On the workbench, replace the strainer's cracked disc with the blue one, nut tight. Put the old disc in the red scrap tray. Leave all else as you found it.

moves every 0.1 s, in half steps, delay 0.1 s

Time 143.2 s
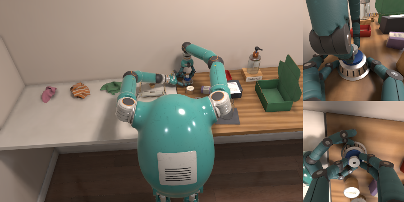C541 R540789651500600500594500535027t500478645i512521646m488522646e575725586 L540800649592532524521514403078t500541646i512431647m488460647e446741585

R500500498498390502500
R502502500500392500500t500499501e504500499
R502502500500392500500i500500501
R502500500498392502500
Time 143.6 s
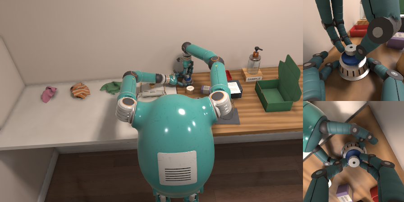C541 R541789651500600500538500593029t500476645i512522646m488522646e576726586 L540800649592532524521514403078t500541646i512431647m488460647e447741585

R502502500498392500500 L499514496
R502500502500392500500e500500502
R500502502498390500500
R502500502498390500500
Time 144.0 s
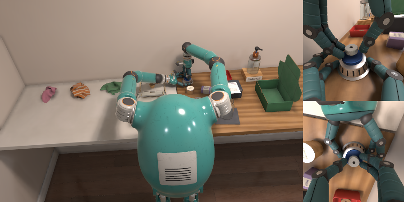C541 R541789651500600500457500590029t500476646i512522647m488522646e576727586 L540800649592532524521514403078t500541646i512431647m488460647e447741585

R502502502498392500500
R502502502498392502500e500498500
R500502502498392502500
R501500504500392500500
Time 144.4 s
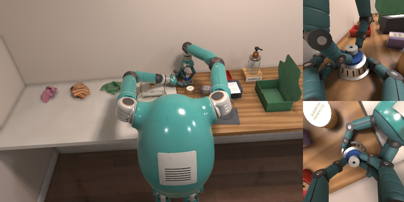C541 R541789651500600500405500530029t500476646i512522647m488522646e576727586 L540800649592532524521514403078t500541646i512431647m488460647e447741585

R500502502500392500500
R498502502498390500500
R498500502498390500500e496498501
R498500502498392500500
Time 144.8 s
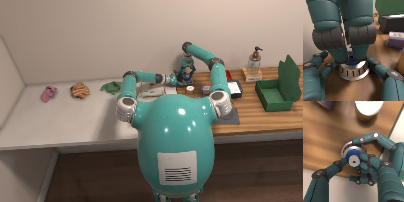C541 R541789652500600500413500450029t500476646i512522647m488522646e576728586 L540800649592532524521514403078t500541646i512431647m488460647e447741585

R500500502500392502500
R498502502498392502500 Lm500505499
R500502502498392500500e494498499 Lm500507499
R498500500500390500500 Lm500510498
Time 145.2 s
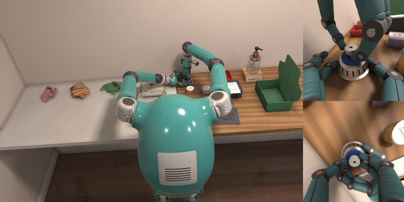C541 R541789652500600500477500403029t500476646i512522647m488522646e575729586 L540800648592532524520513403078t500539646i512431647m488457647e446741585

R498500502500398500500 L500512500m500515498
R500504502498438500500 Lm500520497
R500502502500478500500 L498514500m500524496
hold
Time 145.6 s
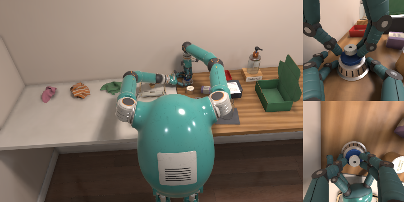C541 R541789652500600500526500403029t500476646i512522647m488522646e575729586 L540800649592532524520513403078t500540646i512431647m488458646e447741585

R500500500 L500512498
hold
Rt500505500i500495500m500496501 L500514498
R502500502i500494500
R502498502500504500500t500506500i500494500m500495500
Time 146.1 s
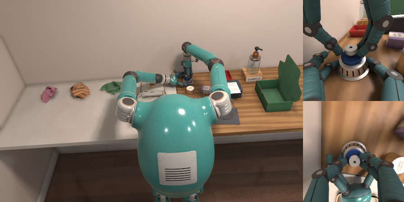C541 R541789652500600500526500403025t500479646i512520647m488521647e575729586 L540800649592532524520514403078t500540646i512431647m488459646e447741585

R502498502500506500500t500503499i500497499m500497499 L500512498
R500500502500512500500t500507497i500494497m500494497
R500500502500532500500t500512495i500490496m500490496 L500514498
R500500500500554500500t500514494i500489496m500488496
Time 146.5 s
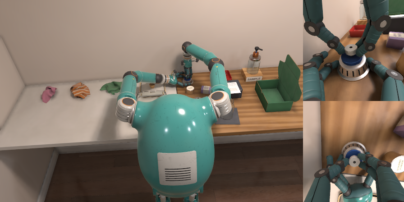C541 R541789652500600500518500402018t500482645i512517646m488518646e576729586 L540800649592532524520513403078t500540646i512431647m488459646e447741585

R500498500500578500500t500515494i500489496m500488496e502494500 L499512496
R502498502500598500500t500516494i500488496m500487496
R502498502502606500500
R500498500502608500500e502494500
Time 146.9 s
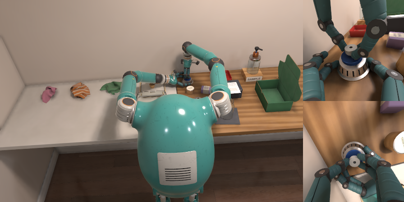C541 R541789652500600500456500410016t500484645i512516646m488518646e576729586 L540800649592532524521513403078t500540646i512431647m488459646e446741585

R500500500502610500500t500514494
R500500500500610500500t500512495i500489496m500488496
R500500500500608500500t500511495i500490496m500490496 L500514498
R500500500500610498500t500510496e498492498
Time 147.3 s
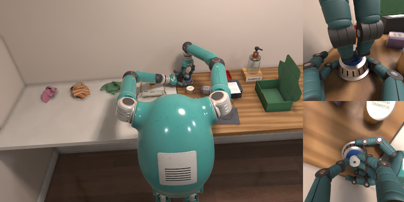C541 R541789651500600500404500472017t500483645i512517646m488517647e577728586 L540800649592532524521514403078t500540646i512431647m488459646e447741585

R500500500502610498500i500491497m500491497
R500500502502608500500t500512495
R500500502502608500500i500491497m500491497
R500500502500610500500e498494500
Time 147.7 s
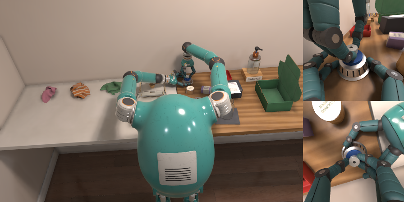C541 R541789651500600500414500551017t500483645i512516646m488517646e577727586 L540800649592532524521513403078t500540646i512431647m488459646e447741585

R500500502500610500500
R500500502502608498500
R500500502502608498500 Lm500505501
R500500502500610500500e496494499 Lm500508501
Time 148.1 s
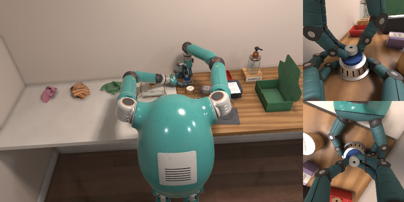C541 R541789651501600500479500598017t500482645i512516646m488517646e576727586 L540800649592532524521513403078t500540646i512431647m488459646e447741585

R500500502500610500500 Lm500511501
R500500502502608498500 Lm500517499
R500500502502608500500 Lm500522497
R500500502500608500500e498492500 Lm500524496
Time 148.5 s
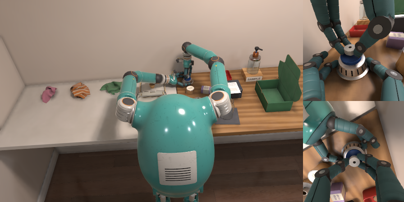C541 R541789651500600500558500582017t500483645i512516646m488517647e576726586 L540800649592532524520514403078t500539646i512431647m488457648e447741585

R500500502500610500500 L500514498
R500500502500610498500
R500498502500608498500 L500512498
R500500502502608500500
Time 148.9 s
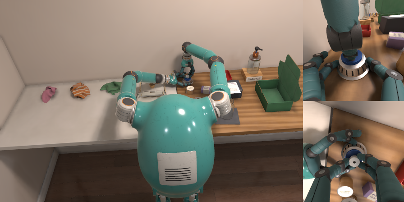C541 R540789651500600499599500512017t500483645i512516646m488517647e575725586 L540800649592532524520514403078t500540646i512431647m488459647e447741585

R500500502502608500500e500490498
R502500502500602500500
R500500500500564498500
hold
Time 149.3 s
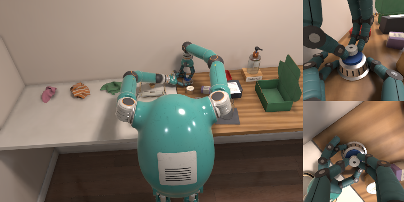C541 R541789652500600500581500441017t500483645i512516646m488517647e574724586 L540800649592532524520514403078t500540646i512431647m488459647e447741585

R500500500500504500500
Rt500508497i500495498m500494498
hold
Rt500506498i500496499m500495499
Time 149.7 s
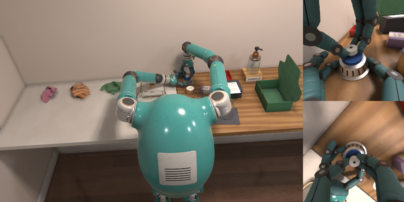C541 R541789652500600500578500437017t500483645i512516646m488517647e575724586 L540800649592532524520514403078t500540646i512431647m488459647e447741585

R500500500500498500500t500502499i500498499m500498499
R500500500500496500500t500499500i500501500m500501500
R500500502500494500500t500498500i500502500m500502500
R500500502500488500500t500497500i500503500m500503500
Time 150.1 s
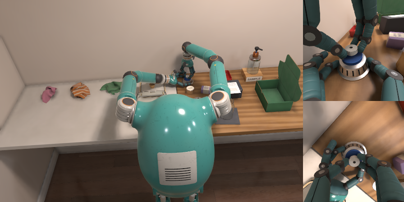C541 R541789652500600500579500439020t500481645i512517647m488519647e575724586 L540800649592532524520514403078t500540646i512431647m488459647e447741585

R500500500500468500500t500497500i500503500m500504500
R500500500500446500500i500503500
R500502500498422500500t500498500
R500502500498402500500i500502500
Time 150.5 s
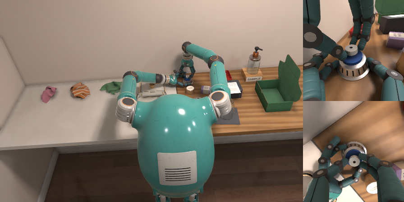C541 R541789652500600500594500466027t500478645i512521647m488522647e575725586 L540800649592532524520514403078t500540646i512431647m488459647e447741585

R500500500498394500500e500498498
R500500500498392502500
R500500500498390502500
R502502500500392500500
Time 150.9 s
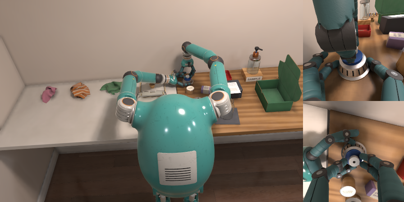C541 R541789651500600500589500545029t500477645i512522647m488523647e575726586 L540800649592532524520514403078t500540646i512431647m488459647e447741585

R502502500500392500500e504498499
R502502500498390500500
R500500500498392502500
R502502500498392502500
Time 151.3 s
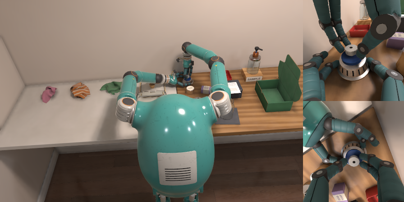C541 R541789651500600500528500596029t500477645i512522647m488523647e576726586 L540800649592532524520514403078t500540646i512431647m488459647e447741585

R502500502498392500500
R502500502500392500500e502498502
R500502502500392500500
R502500502498390500500
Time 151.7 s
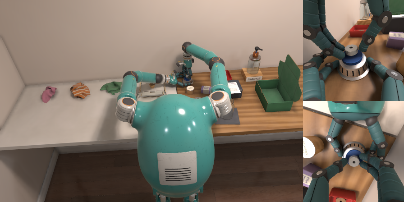C541 R541789651500600500449500586029t500477645i512522647m488523647e577727586 L540800649592532524520514403078t500540646i512431647m488459647e447741585

R500500502498390500500
R501502504498392500500e496500499
R500502502498392502500
R501500504498390502500
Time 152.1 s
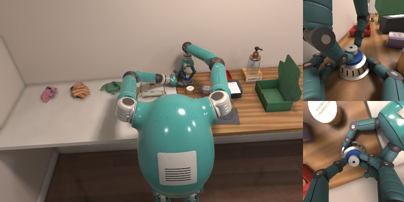C541 R541789651500600500402500520029t500477645i512522647m488523647e576727586 L540800649592532524520514403078t500540646i512431647m488459647e447741585

R500502502500390500500
R498502502500392500500e498498500
R500500502498392500500
R498500502498392500500
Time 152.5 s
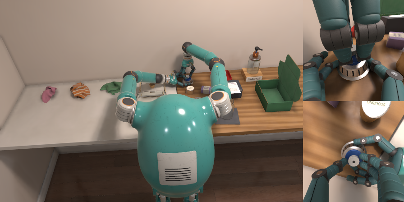C541 R541789652500600500419500442029t500477645i512522647m488523647e576728586 L540800649592532524520514403078t500540646i512431647m488459647e447741585

R498502502498390500500
R500500502500390502500
R500500502500392502500e502496502
R500502502500400500500
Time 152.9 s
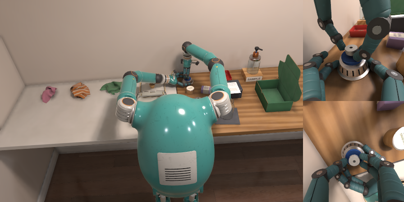C541 R541789652500600500488500401029t500477645i512522647m488523647e576729586 L540800649592532524520514403078t500540646i512431647m488459647e447741585

R498500500498436500500
hold
hold
hold
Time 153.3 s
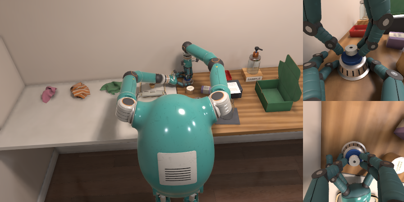C541 R541789652500600500526500404029t500477645i512522647m488523647e575729586 L540800649592532524520514403078t500540646i512431647m488459647e447741585

hold
R500502502
hold
R500502502
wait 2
R500500502t500504500i500496500m500495500
R500498502500502500500t500505500i500495500m500494500
R500498502500506500500i500495500m500494500
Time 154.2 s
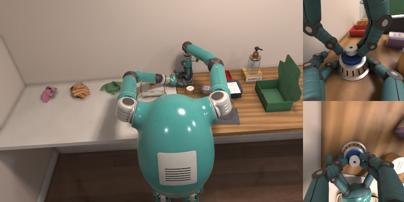C541 R541789652500600500526500403025t500479645i512521647m488521647e575729586 L540800649592532524520514403078t500540646i512431647m488459647e447741585

R500500502500512500500t500501499i500499499m500498499
R500500502502532500500t500505498i500495498m500495498
R500500502502554500500t500511496i500491497m500490496
R502500502500578500500t500515494i500488496m500487495
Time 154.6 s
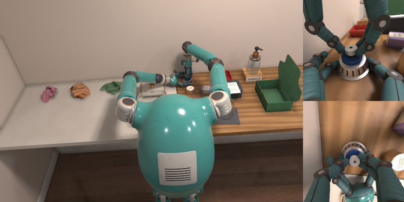C541 R541789652500600500508500400019t500483644i512518646m488518647e576729586 L540800649592532524521514403078t500540646i512431647m488459647e447741585

R502500502500598500500e500494500
R502500502502608498500t500509497i500491498m500490497
R500500500502610498500i500491497
R500500500500608500500t500510496i500490496m500489496
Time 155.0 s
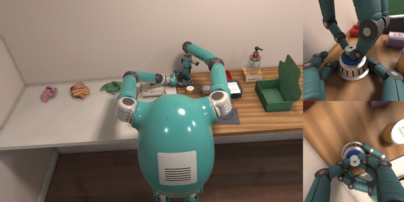C541 R542789652500600500438501421017t500484644i512517646m488518646e576728586 L540800649592532524521514403078t500540646i512431647m488459647e447741585

R500500502500608500500t500513495i500489496m500488496e500494498
R500500502502608500500t500515494i500488496m500487496
R500500502502610500500
R500500502502610500500
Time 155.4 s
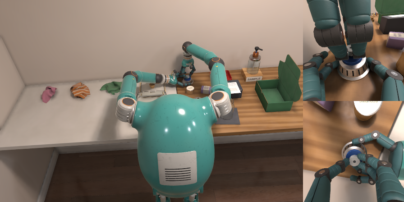C541 R542789651500600500400500491016t500483645i512517646m488517646e577728586 L540800649592532524521514403078t500540646i512431647m488459647e447741585

R500500502500610500500e498492500
R500500502500608500500
R500500502502610498500
R500500502502610498500t500514494i500490496m500490496
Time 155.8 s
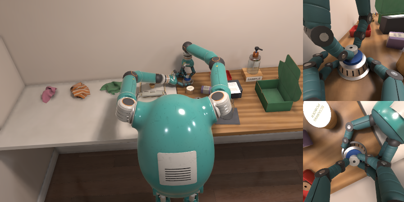C541 R541789651500600500426500568016t500483645i512516646m488516646e577727586 L540800649592532524521514403078t500540646i512431647m488459647e447741585

R498500502502610500500e496494501
R499500504502610500500
R501500504502610500500t500513494i500491497
R500500502500608500500 L499514496
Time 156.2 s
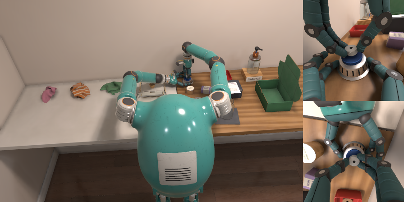C541 R541789651500600500501500600016t500483645i512516646m488516646e576726586 L540800649592532524521514403078t500540646i512431647m488459647e447741585

R501500504500608500500t500515494e496494501
R501500504502610498500
R501500504502610498500t500516493i500490496m500489496
R501500504502610500500
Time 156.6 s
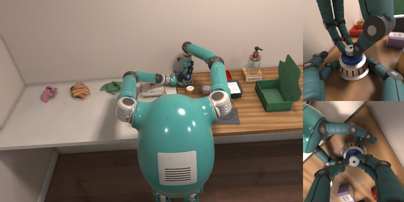C541 R541789651500600500574500568016t500483645i512516646m488516646e575726586 L540800649592532524521514403078t500540646i512431647m488459647e447741585

R501500504502610500500e496494501
R501500504500608498500
R501500504500608498500
R503500504502608500500e500494502
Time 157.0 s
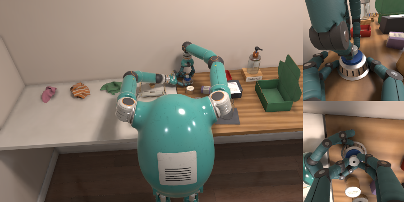C541 R541789651500600499600500491016t500483644i512516646m488516647e574725586 L540800649592532524521514403078t500540646i512431647m488459647e447741585

R503500504502602500500
R502500502500564500500
R502500502500522500500
hold
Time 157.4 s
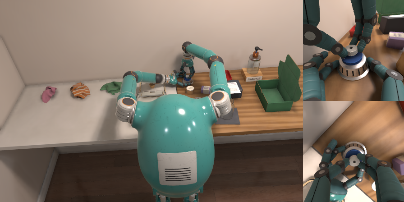C541 R541789652499600500578500437016t500483644i512516646m488517647e575725586 L540800649592532524521514403078t500540646i512431647m488459647e447741585

hold
Rt500512496i500492498m500491497
R500500502500496498500t500504499i500497499m500497499
R500500502500494498500t500499500i500501500m500501500
R500500502500488500500t500498500i500502500m500502500
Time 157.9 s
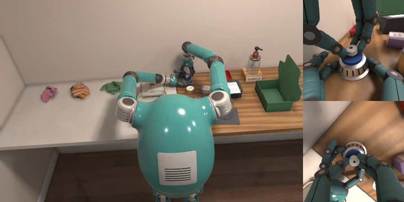C541 R541789652500600500579500439018t500482645i512517646m488518647e574725586 L540800649592532524521514403078t500540646i512431647m488459647e447741585

R502502502500468502500t500497500i500503500m500503500
R500502500498446500500t500497500m500503500
R500502498498420500500e498498500
R498502498498400500500
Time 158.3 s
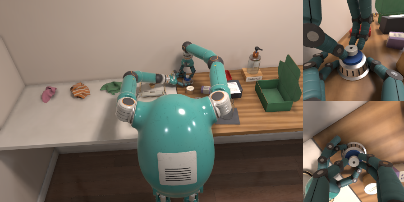C541 R541789652500600500597500475025t500479645i512520646m488521647e574725586 L540800649592532524521514403078t500540646i512431647m488459647e447741585

R500500500500394502500t500499500i500502500m500502500
R500502500498392502500t500499500
R502500500498392500500t500498500
R500502498500390500500i500501500e504498501
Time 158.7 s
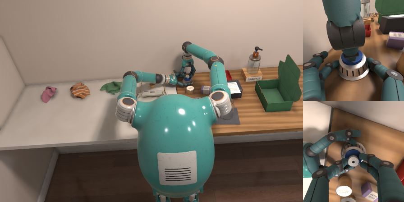C541 R541789651500600500585500553028t500478645i512522646m488523647e575726586 L540800649592532524521514403078t500540646i512431647m488459647e447741585

R502500500500392502500
R502500502498392502500
R502502502498392500500
R500500500498392500500e500500500 L499512496
